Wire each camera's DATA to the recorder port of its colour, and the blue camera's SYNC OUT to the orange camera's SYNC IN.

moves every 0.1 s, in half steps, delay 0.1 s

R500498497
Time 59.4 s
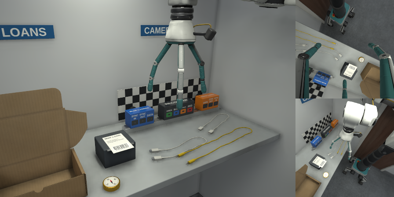C520 R522552403500600500410500456175t500404700i583548700m417548700e603477448

B500503500
B501511500
B502521500
B503533500
B503543500
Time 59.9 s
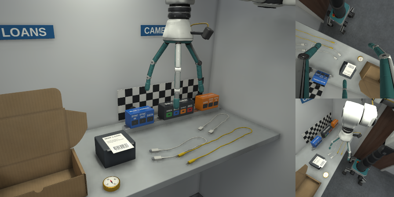C520 R517552401499600499410499456175t500404700i583548700m417548700e595478444

B504552500
B504558500
B505563500
B505567500
B505569500
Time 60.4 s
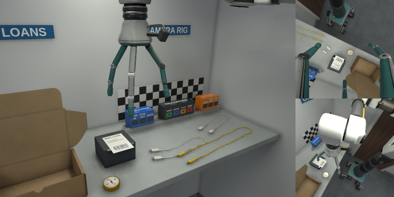C520 R486552388500600500410500456175t500404700i583548700m417548700e565478432

B505569500
B505567500
B505564500
B505560500
B504554500
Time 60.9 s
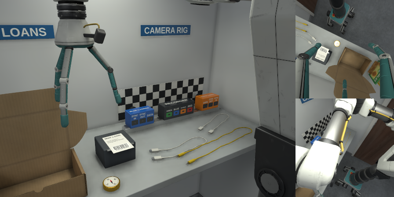C520 R453552375500600500410500456175t500404700i583548700m417548700e534477421

B503545500
B503536501
B502526501
B501515500
hold
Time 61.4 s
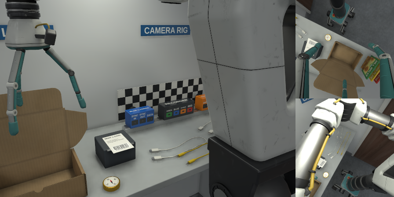C520 R437552368500600500410500456175t500404700i583548700m417548700e519477415

hold
hold
hold
hold
hold
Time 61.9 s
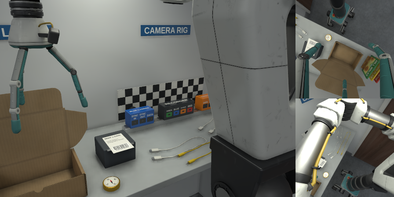C520 R438552369500600500410500456175t500404700i583548700m417548700e518477414

hold
hold
hold
hold
Rt500504499i496498499m504498499
Rt500516503i485491504m515491504
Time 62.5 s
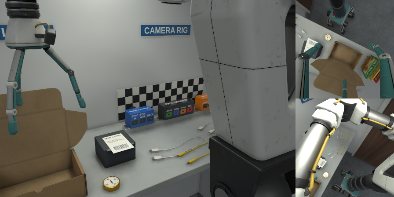C520 R438552369500600500410500456175t500404700i583548700m417548700e518478414

Rt500526506i477487506m523487506
Rt500526505i477487505m523487505
Rt500527503i477487503m523487503
Rt500527501i477487501m523487501
Rt500526500i480489500m523487500
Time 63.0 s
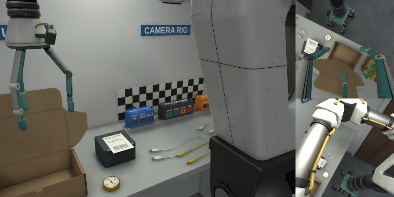C520 R438552369500600500410500456104t500442706i551529706m449529706e518477414

Rt500526498i485491498m523487498
Rt500520497i490494498m521488497
Rt500515496i492495497m516491496
Rt500510496i493496497m511493496
Rt500506497i494496496m506496497
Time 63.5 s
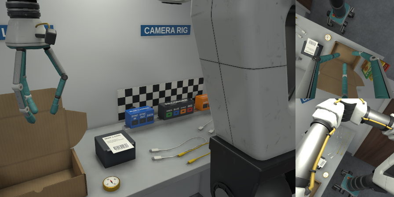C520 R438552369500600500410500456037t500478702i529517703m482511702e518477414

Ri496497497
hold
Ri499500500
R500498497
R501498494
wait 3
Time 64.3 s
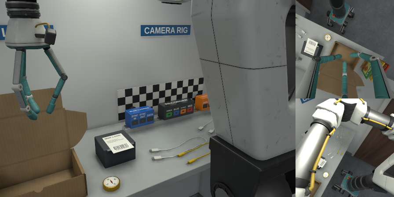C520 R438552368500600500410500456027t500482700i523513700m486508700e518477414

hold
R513502510500498500500
R527506523500496500500
R549514546500492500500
R566522563500490500500
R584528580500486500500
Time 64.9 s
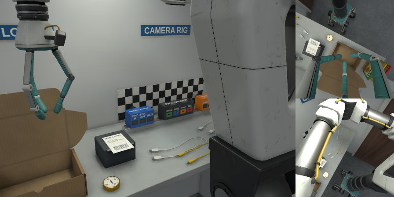C520 R443554374500600500412500453027t500482700i523513700m486508700e524479420

R593530588500484500500
R601532592500482500500e609514576
R601532592500482500500
R601534592500482500500
R601534592500482500500
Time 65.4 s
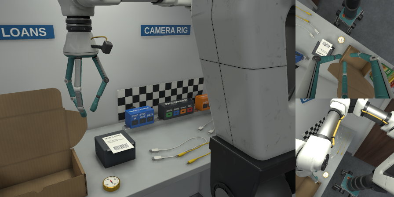C520 R463561392499600500418499443027t500482700i523513700m486508700e545482434

R599534593502482499500
R599532593502482499500
R598534592502482499500e621514535
R596534593500482500500
R596532593500482500500
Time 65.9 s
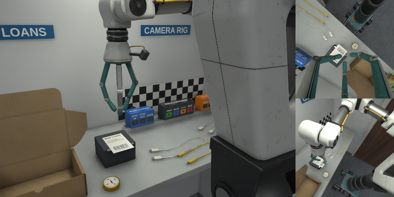C520 R482568411499600500425499433027t500482700i523513700m486508700e569486443

R599534593500482500500
R598532592502482499500
R599534593502482499500
R599534593502482499500e612512497
R599534593500482500500e608508492
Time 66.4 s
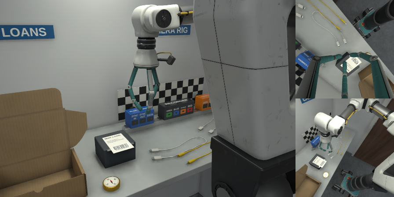C520 R502575430499600499434499425027t500482700i523513700m486508700e593490444

R599532593500482500500
R598532592500482500500
R596530593502482499500
R598532592502482499500
R599534593502482499500
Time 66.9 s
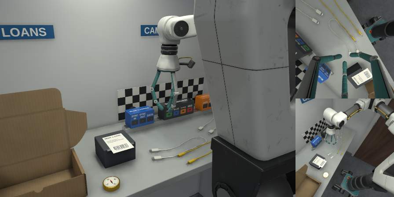C520 R522581449499600499444498417027t500482700i523513700m486508700e613492441

R599534593500480500500e577508476
R598532595500480500500e565506477
R598532595500482500500e558506477
R599532593502482499500e553510478
R599534593502484499500e549506479
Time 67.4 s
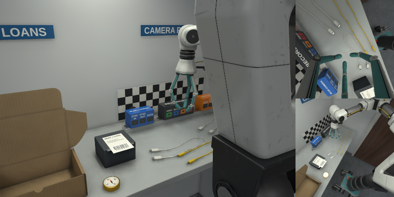C520 R542588468499600498455498411027t500482700i523513700m486508700e626493436

R599534593503486500500
R595534591
R585548581
R572564566502498499500
R548576544
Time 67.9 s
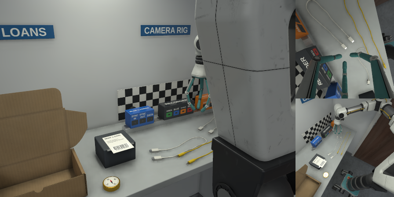C520 R560597485498600498461498408027t500482700i523513700m486508700e632496433

R527578523
R510566507
R503550500e485520504
R500530497e490510503
hold
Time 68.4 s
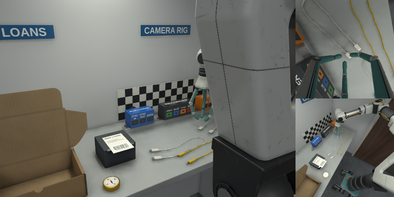C520 R564610489499600499461498408027t500482700i523513700m486508700e629501434

R498504497500500500500
hold
hold
hold
R499510496
R500522493
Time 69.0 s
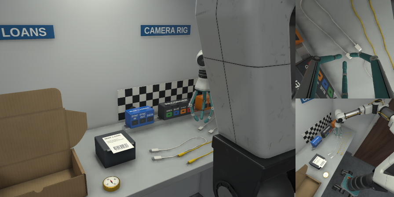C520 R564611489499600499461498408027t500482700i523513700m486508700e629501434

R500536490500498500500
R498540491
R500538493
R499532496
R500520497
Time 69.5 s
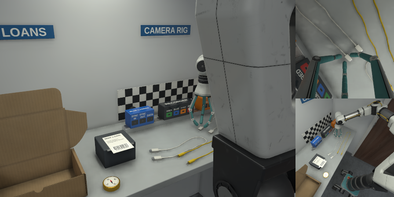C520 R564618488499600498462498407027t500482700i523513700m486508700e627505434

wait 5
R498498497
Rm501500499
hold
R498498497
hold
Rm499500501
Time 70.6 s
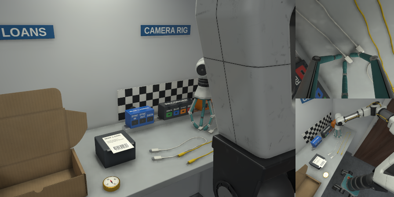C520 R564620488499600499462498407027t500482700i523513700m487508699e627505434

Ri501500499
Rt500502500i491495499m507496500
Rt500512501
Rt500511500i493496500
Ri496498500m506497500
Ri493496500m509496499
Ri491495499m511496498
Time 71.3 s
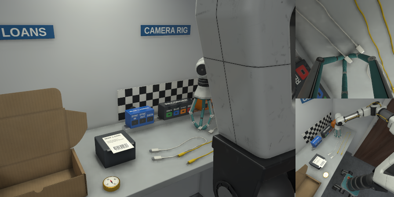C520 R564620488499600499462498407013t500491700i518511700m492504700e627505434

Ri489493498m512495497
Ri487493496m514496495
Ri485492495m515496494
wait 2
Rt500490499i507504500m490506500
Rt500493497i510506500m489507500
Rt500493497i514508501m489507500
Rt500493500i513508501m490506500
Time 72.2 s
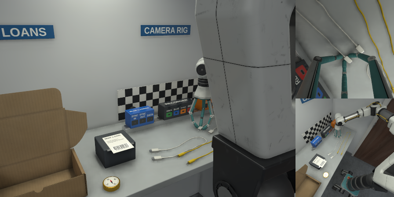C520 R564620488499600498462498407026t500483698i523512700m486507700e626505434

Rt500495502i508505502m495503501
Rt500498502i500500502m503498501
Ri491495503m507496501
Rt500501501i489494502m510494500
Ri487492501m505497500
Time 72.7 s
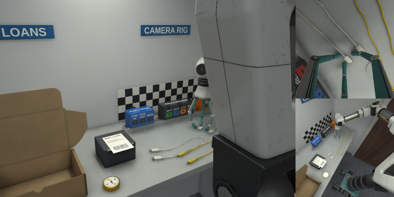C520 R564620487499600498462498407034t500479700i528515703m484508701e626505435

Ri483490497
Ri484490495m499500500
Ri493496496
Ri502501497
Ri508505497m501502499
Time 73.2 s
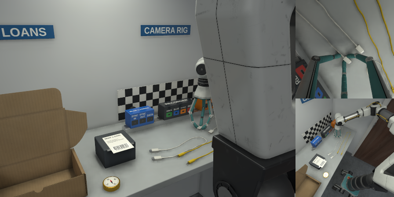C520 R564620487499600498462498407021t500479701i514507700m487505701e626505435

Rt500501499i510506498m502503499
Ri510506501m502503499
Ri503502503m500500501
Rt500499501i498499503
Rm497497502
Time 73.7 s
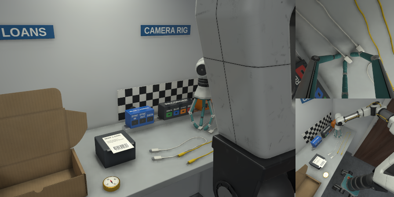C520 R564620488499600499462498407028t500480700i525513700m489507700e627505434

R499498498500496500500i494497501m496496502
R500498503500492500500i492496500m496496501
R500500503500492500500i492496500m495497501
R500500503m496499501
Ri502501500m497502500
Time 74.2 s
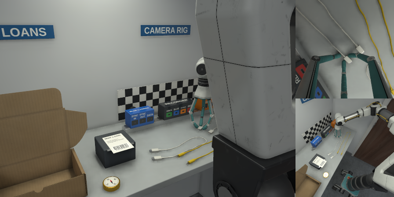C520 R564620488499600498465498406022t500479701i516509701m487503701e626505435

Ri507504500m497504500
Ri513506499m498506499
Ri513506499m500507500
Rt500515499i501501498m510499498
Rt500514499i491496499m510495499
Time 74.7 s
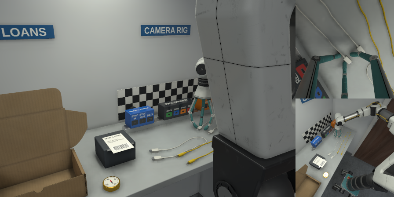C520 R564620488499600498466498406034t500479700i528514700m486510701e626505435

Ri488495500m507494499
Rt500505499i492496500
Rt500506499i491496500m501497500
Rt500507499i487494499m503496500
Ri484492498m505495499
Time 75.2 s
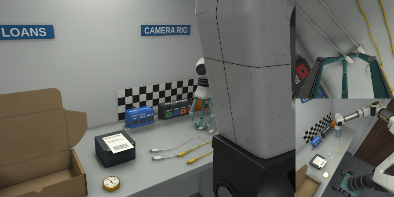C520 R564620488499600498466498406011t500494700i519511701m493504700e626505435

Ri482491495m506495498
Ri481489493m508496496
Ri483490493m510498495
Ri485489493m512500494
hold
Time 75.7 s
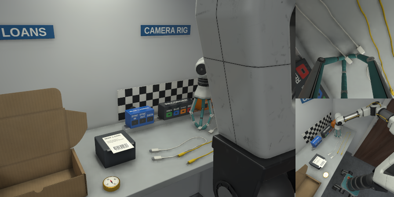C520 R564620488499600498466498406009t500494700i516510701m492502700e626505435

hold
hold
R500480497
R503464500501506502500
R508454507501520502500
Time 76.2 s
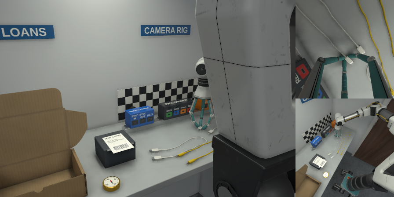C520 R564619488499600498466498406009t500494700i517510700m493503699e627505434

R512456509500534500500
R515466514500544500500e507484500
R516472518500550500500
R520480520500552500500
R520484520500552500500
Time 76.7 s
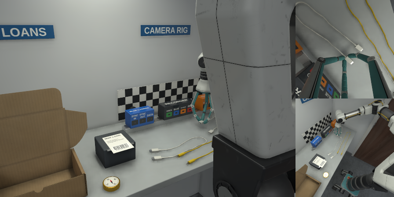C520 R566612491498600499444498417009t500494700i517510700m493503699e629502434

R521486522500552500500
R521488522500552500500
R523490521499552498500
R523492521499552498500
R523492521502552499500
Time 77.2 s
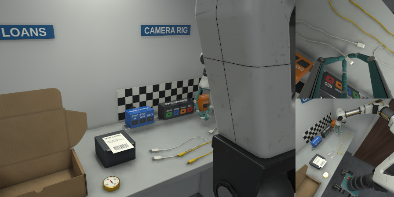C520 R571611496498600499418498442009t500494700i517510700m493503699e630502433

R521492522502552499500
R523492521502552499500e498498501
R524492522500552500500e495496504
R521492522500552500500
R521490522500552500500
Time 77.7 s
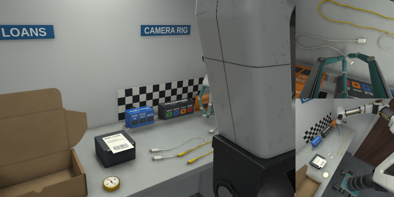C520 R576610501498600500403498475009t500494700i517510700m493503699e630501434

R521490522500552500500
R523490521500552500500
R524492522502552499500
R521492522502550499500
R521490522502552499500
